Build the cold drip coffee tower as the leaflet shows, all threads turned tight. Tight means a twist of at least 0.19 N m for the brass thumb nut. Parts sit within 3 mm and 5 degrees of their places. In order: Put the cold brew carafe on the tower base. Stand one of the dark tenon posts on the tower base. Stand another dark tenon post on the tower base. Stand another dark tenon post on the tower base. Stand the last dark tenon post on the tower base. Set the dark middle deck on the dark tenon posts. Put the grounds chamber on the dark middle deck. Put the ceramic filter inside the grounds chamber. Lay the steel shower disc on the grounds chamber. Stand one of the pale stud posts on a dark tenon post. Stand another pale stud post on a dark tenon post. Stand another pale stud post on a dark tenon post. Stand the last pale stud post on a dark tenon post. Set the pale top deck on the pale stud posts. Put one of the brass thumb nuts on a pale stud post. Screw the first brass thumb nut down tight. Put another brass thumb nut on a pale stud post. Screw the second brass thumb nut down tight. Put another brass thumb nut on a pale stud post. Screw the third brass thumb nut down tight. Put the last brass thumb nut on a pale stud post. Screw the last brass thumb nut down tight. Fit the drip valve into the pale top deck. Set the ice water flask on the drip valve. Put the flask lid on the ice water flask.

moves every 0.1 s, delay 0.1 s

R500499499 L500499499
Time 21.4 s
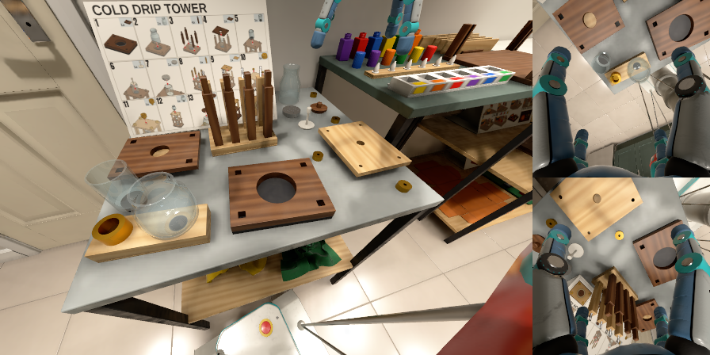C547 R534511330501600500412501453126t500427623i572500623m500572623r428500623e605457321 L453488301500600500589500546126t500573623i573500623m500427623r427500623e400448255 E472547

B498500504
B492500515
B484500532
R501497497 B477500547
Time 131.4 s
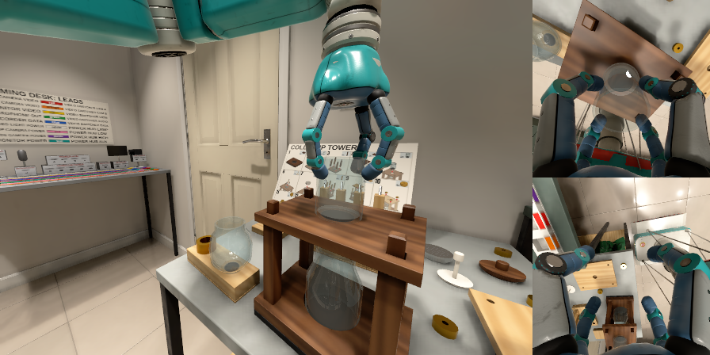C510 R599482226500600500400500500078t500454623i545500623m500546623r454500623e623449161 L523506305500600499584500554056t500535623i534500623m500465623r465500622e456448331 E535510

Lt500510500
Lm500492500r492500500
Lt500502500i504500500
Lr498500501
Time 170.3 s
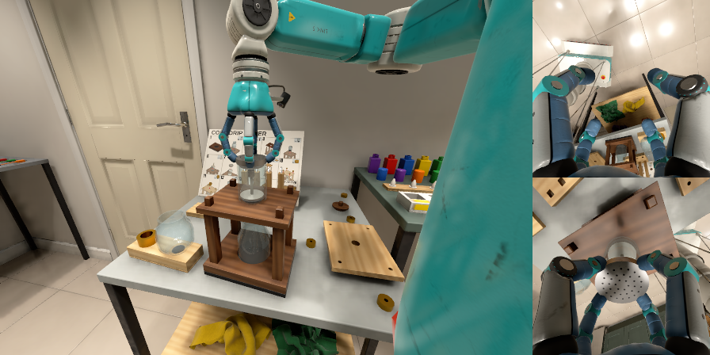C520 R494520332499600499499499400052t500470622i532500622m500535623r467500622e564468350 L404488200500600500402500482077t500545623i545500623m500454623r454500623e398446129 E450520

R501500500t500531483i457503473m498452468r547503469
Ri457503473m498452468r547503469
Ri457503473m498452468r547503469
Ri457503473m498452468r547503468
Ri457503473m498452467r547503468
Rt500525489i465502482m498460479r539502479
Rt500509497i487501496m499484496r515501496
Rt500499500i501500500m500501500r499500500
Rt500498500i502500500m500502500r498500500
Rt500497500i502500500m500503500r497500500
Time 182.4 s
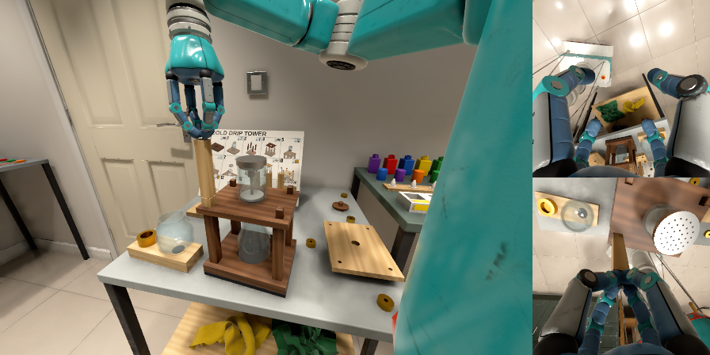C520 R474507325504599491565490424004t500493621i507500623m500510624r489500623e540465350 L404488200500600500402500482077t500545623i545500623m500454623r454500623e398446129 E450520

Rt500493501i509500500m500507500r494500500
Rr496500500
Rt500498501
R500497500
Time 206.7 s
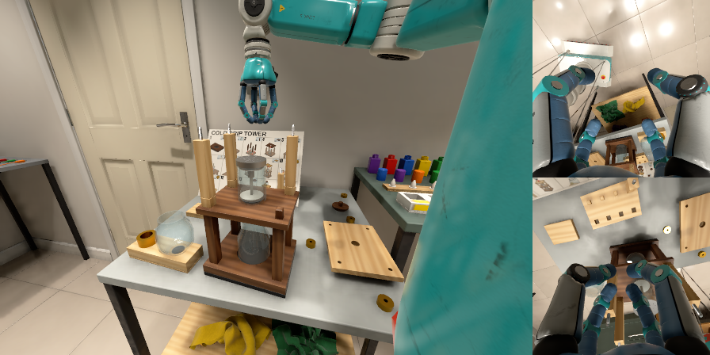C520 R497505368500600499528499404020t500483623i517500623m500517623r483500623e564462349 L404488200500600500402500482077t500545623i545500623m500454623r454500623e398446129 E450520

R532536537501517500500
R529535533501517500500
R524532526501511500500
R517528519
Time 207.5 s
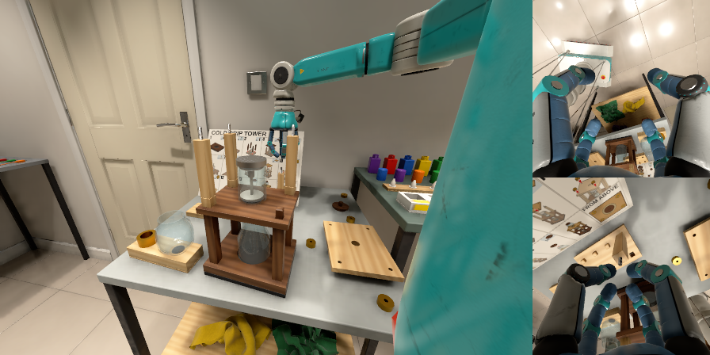C520 R514531387500600500503500400020t500483623i517500623m500517623r484500623e574468347 L404488200500600500402500482077t500545623i545500623m500454623r454500623e398446129 E450520

hold
hold
hold
R500506500
R500514500
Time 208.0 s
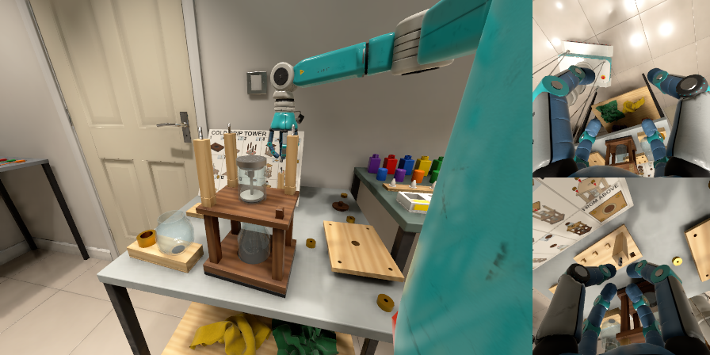C520 R514531387500600500503500400020t500483623i517500623m500517623r484500623e574468347 L404488200500600500402500482077t500545623i545500623m500454623r454500623e398446129 E450520

R500520500
R501522500
R501518500
R501512500
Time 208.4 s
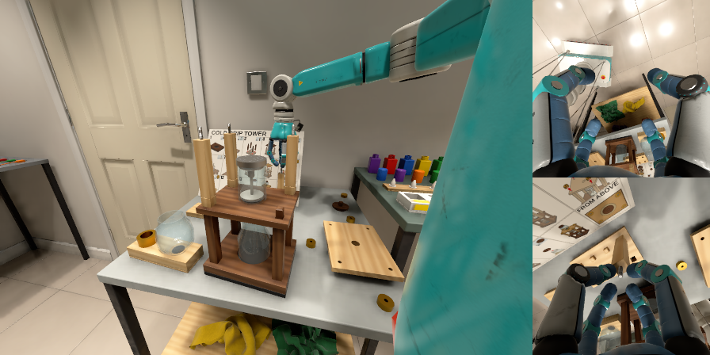C520 R514539387500600500503500400020t500483623i517500623m500517623r484500623e573472348 L404488200500600500402500482077t500545623i545500623m500454623r454500623e398446129 E450520

R500505500
hold
hold
Rt500504500i495500500m500497500r504500500
Rt500505500m500496500r505500500
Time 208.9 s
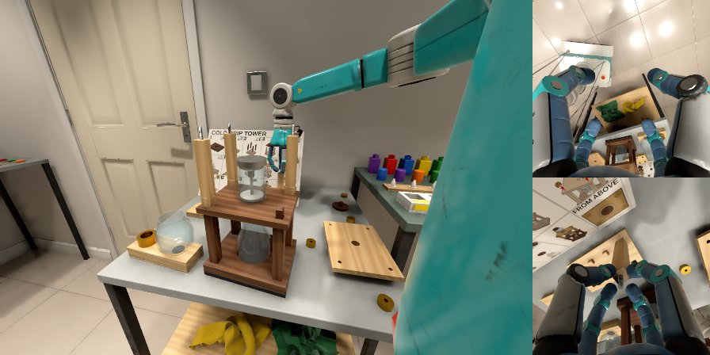C520 R514542387500600500503500400020t500483623i517500623m500517623r484500623e573473348 L404488200500600500402500482077t500545623i545500623m500454623r454500623e398446129 E450520

Ri494500500r505500500
Rt500505500i494500499m500496500r506500499
Rt500505500i494500499m500496500r506500499
Rt500505500i494500500m500496500r505500500
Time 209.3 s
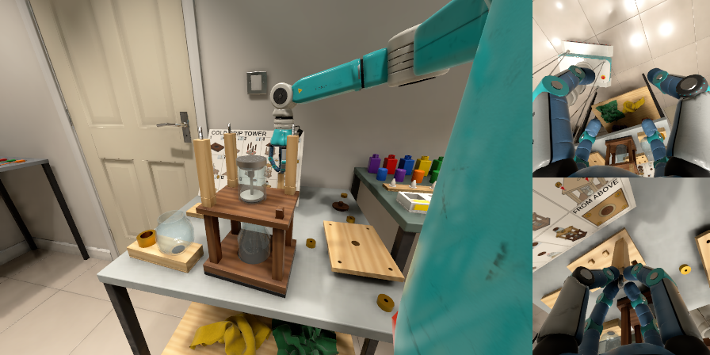C520 R514542387500600500503500400012t500488623i512500623m500513623r488500623e573473348 L404488200500600500402500482077t500545623i545500623m500454623r454500623e398446129 E450520

Rt500505500i495500500m500495500r505500500
Rt500505500i499500500m500495500r501500500
R501498499t500506499i500500499m500495500r500500499
R502490498t500512492i480500487m500482488r519500487
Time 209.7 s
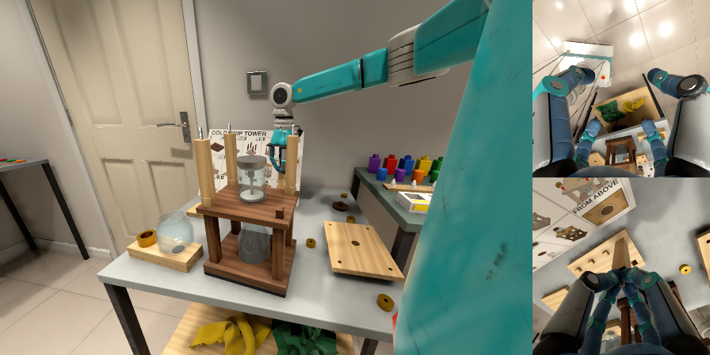C520 R514542387500600500503500400003t500493624i508500624m500510624r492500624e573473348 L404488200500600500402500482077t500545623i545500623m500454623r454500623e398446129 E450520

R505481495t500523481i465500470m500468471r534500470
R511474487t500529471i459500455m500460454r541500456
R519471479500499500500t500527474i461500457r539500458
R526467472
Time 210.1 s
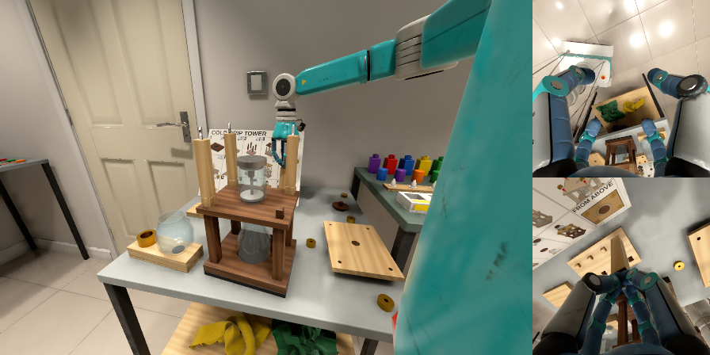C520 R516536385500600500503500400000t500497622i505500622m500509623r495500622e576469347 L404488200500600500402500482077t500545623i545500623m500454623r454500623e398446129 E450520

R529464468500500500500t500526476m500460455r538500460
R530462464i461500458r538500459
R529461462t500527474m500461456
R524459460
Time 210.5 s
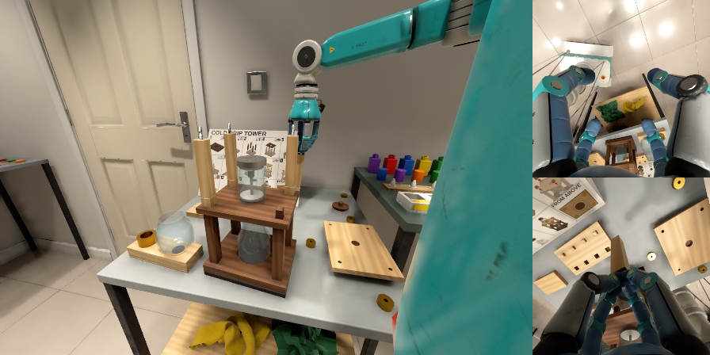C520 R527521372500600501504501400000t500496622i506500622m500508623r494500622e591456338 L404488200500600500402500482077t500545623i545500623m500454623r454500623e398446129 E450520

R516458458
R507457456
R499458455
R490459455
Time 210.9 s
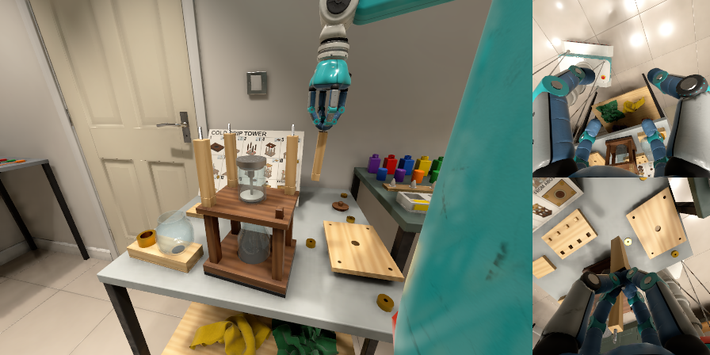C520 R535504354500600501504501400000t500496621i506500622m500508622r494500622e601445325 L404488200500600500402500482077t500545623i545500623m500454623r454500623e398446129 E450520

R484460455m500461456r538501459
R481461456
R480463459
R483467464
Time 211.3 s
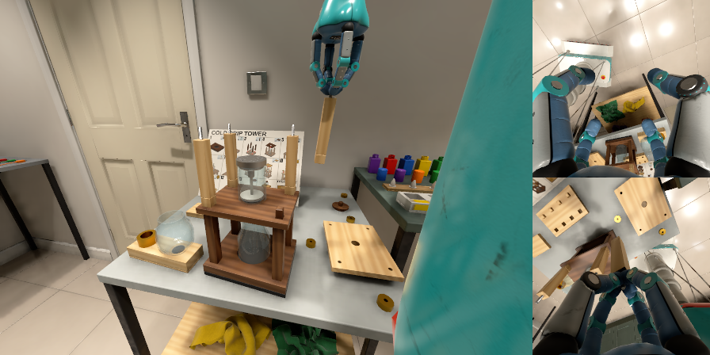C520 R529487335500600501504501400000t500496621i506500622m500508622r494500622e600445326 L404488200500600500402500482077t500545623i545500623m500454623r454500623e398446129 E450520

R487472468r538501460
R493479474e478501515
R497484481r538501460
R500490490499500500500r538501460
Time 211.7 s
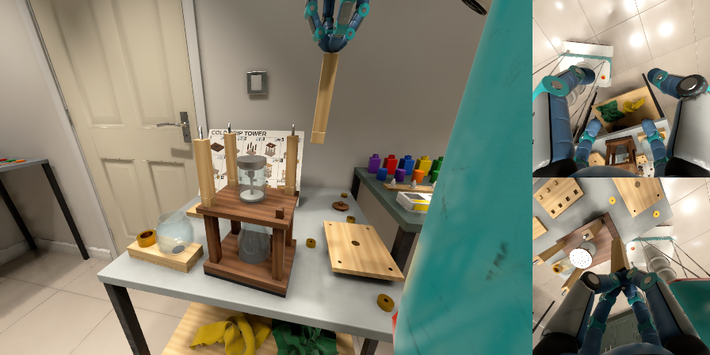C520 R523475321500600501504501400000t500496621i506500622m500508622r494500622e589448336 L404488200500600500402500482077t500545623i545500623m500454623r454500623e398446129 E450520

Ri461501458r538501460
Ri461501458r538501460
Rm500461455r538501460
Rr538501460
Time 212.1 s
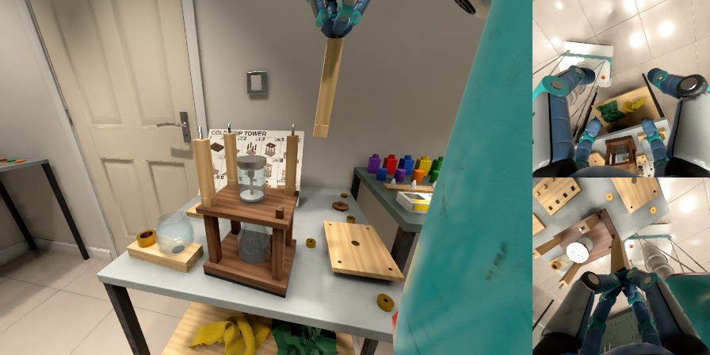C520 R523473319500600500504500400000t500496621i506500622m500508622r494500622e587447336 L404488200500600500402500482077t500545623i545500623m500454623r454500623e398446129 E450520

Rr538501460
R500499499t500527475i462501459r539501460
Rt500526476i462501459r538501461
Ri462501459r538501461
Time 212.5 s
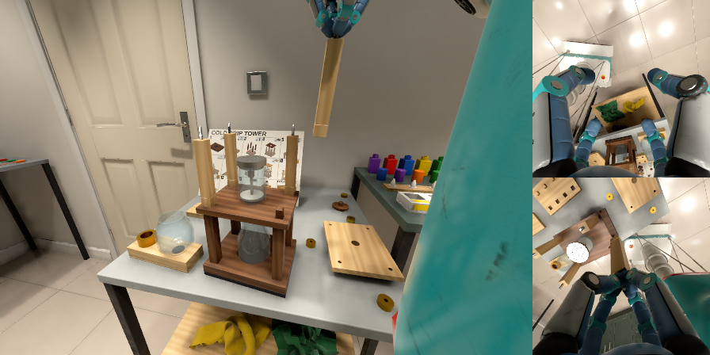C520 R523473319500600500504500400000t500497620i505500622m500509623r495500622e587447337 L404488200500600500402500482077t500545623i545500623m500454623r454500623e398446129 E450520

Ri462501459r538501461
Ri461500456m500460454r538501460
Rm500460455r539500457
B496500496
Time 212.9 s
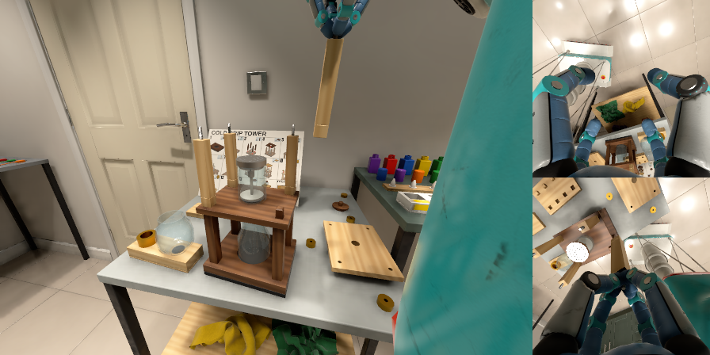C520 R523473319500600500504500400000t500496621i506500623m500509622r494500622e587447337 L404488200500600500402500482077t500545623i545500623m500454623r454500623e398446129 E450520

B484501483
B470501468
B457499462
B449498451
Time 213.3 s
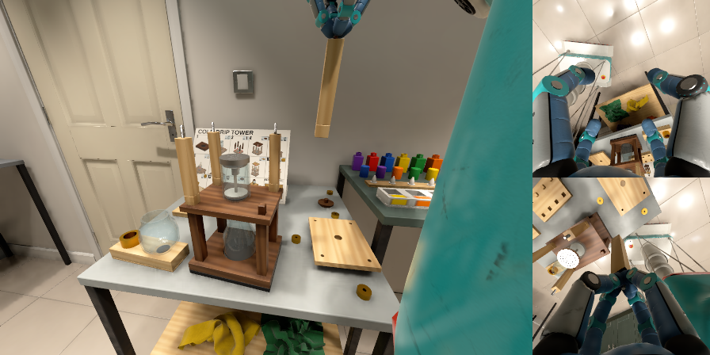C520 R523473319501600500504500400000t500496621i506500622m500509623r494500622e588447336 L404488200500600500402500482077t500545623i545500623m500454623r454500623e399445129 E450520

L501499500 B448498440
R500499501 B453498439
B463497447
R499499500 B478496463
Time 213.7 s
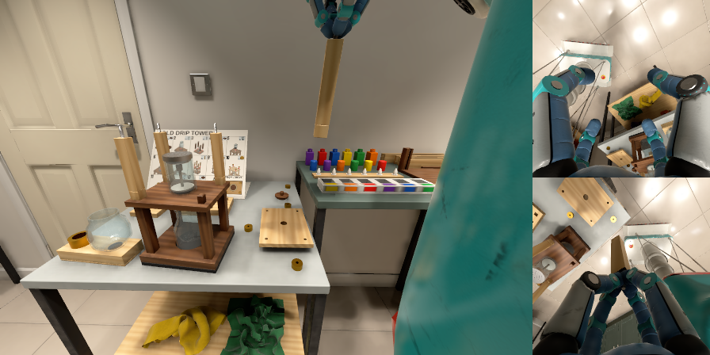C520 R523473319500600500504500400000t500496621i506500622m500509623r494500622e587447337 L404488200500600500402500482077t500545623i545500623m500454623r454500623e397446130 E450520

hold
hold
R496500501 L498500500
R500498497
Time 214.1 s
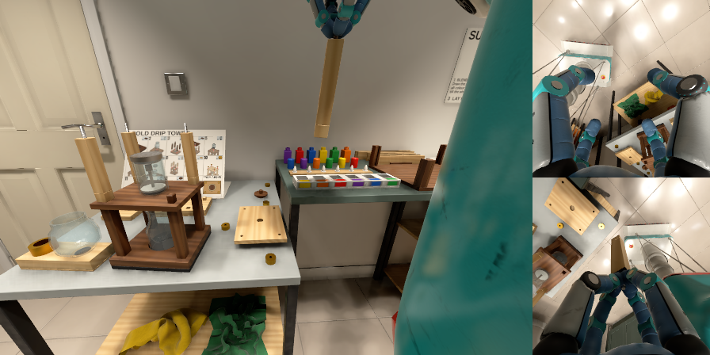C520 R523473319500600500504500400000t500496621i506500622m500509623r494500622e588447336 L404488201500600500402500482077t500545623i545500623m500454623r454500623e398445129 E450520

hold
hold
hold
L499499500
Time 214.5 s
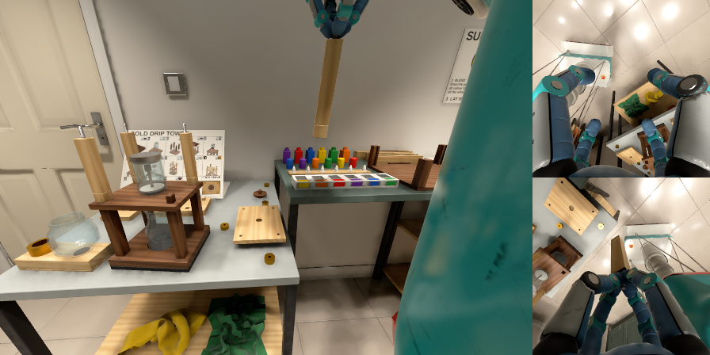C520 R523473319500600500504500400000t500496621i506500622m500509623r494500622e587447337 L404488200500600500402500482077t500545623i545500623m500454623r454500623e398446129 E450520

hold
hold
B500500500
hold
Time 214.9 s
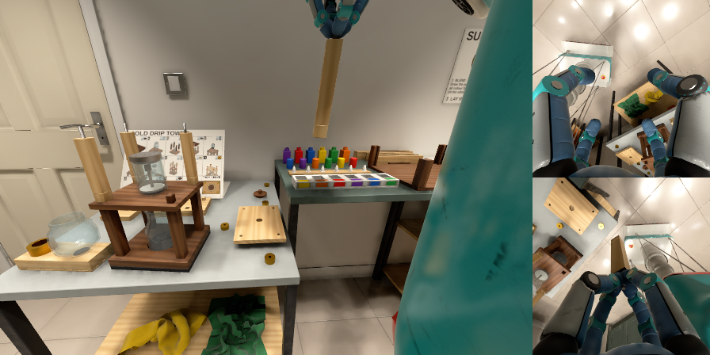C520 R523473319500600500504500400000t500496621i506500622m500509623r494500622e587447337 L404488200500600500402500482077t500545623i545500623m500454623r454500623e398446129 E450520

hold
hold
hold
R499490500
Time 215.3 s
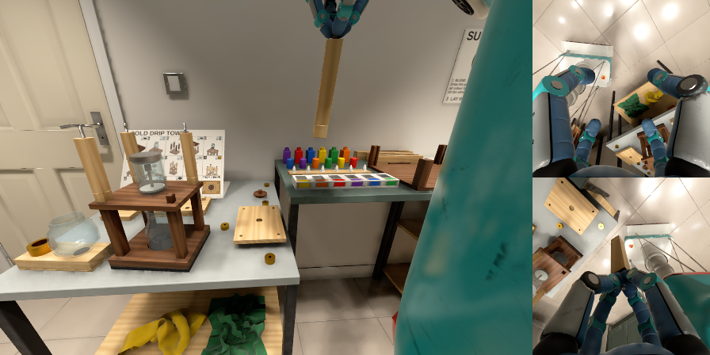C520 R523473319500600500504500400000t500496621i506500622m500509623r494500622e587447337 L404488200500600500402500482077t500545623i545500623m500454623r454500623e398446129 E450520

R496483500
R483488501
R468499504500499500500e462502517
R455509506500497500500e458499515
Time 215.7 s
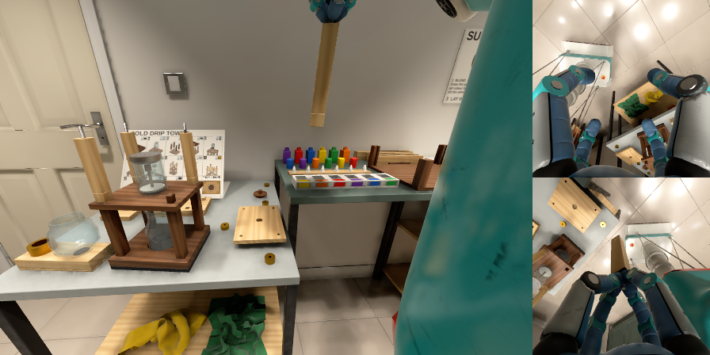C520 R519469319500600500504500400000t500496621i506500622m500509623r494500622e580448340 L404488200500600500402500482077t500545623i545500623m500454623r454500623e398446129 E450520

R449514506500496500500e456497512
R447516506500497500500e455496508
R446518507500497501500e454502507
R445519507500497501500e453505505
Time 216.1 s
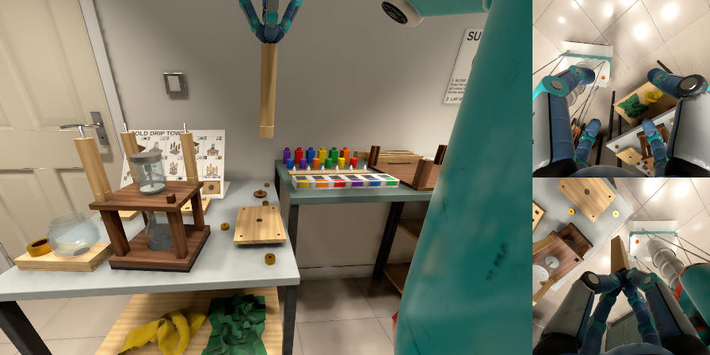C520 R499475322501600500508500400000t500496621i506500622m500509623r494500622e561447346 L404488200500600500402500482077t500545623i545500623m500454623r454500623e398446129 E450520

R445520508500497501500e455502501
R445520508501496501500e454503498
R447520507501496501500
R451520506500497501500
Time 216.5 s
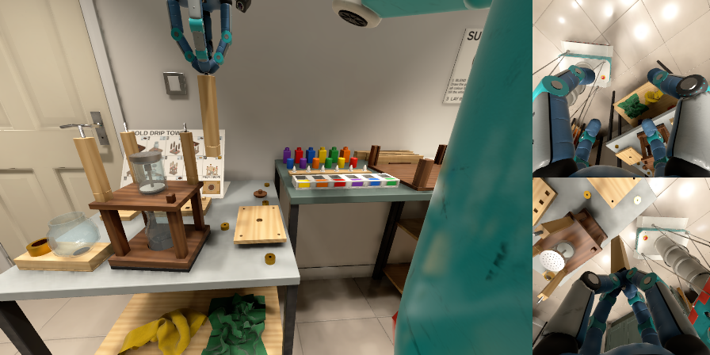C520 R475484325501600500513500401000t500496621i506500622m500509623r494500622e541448346 L404488200500600500402500482077t500545623i545500623m500454623r454500623e398446129 E450520

R457520506500497501500
R467521504
R478520503
R489517501
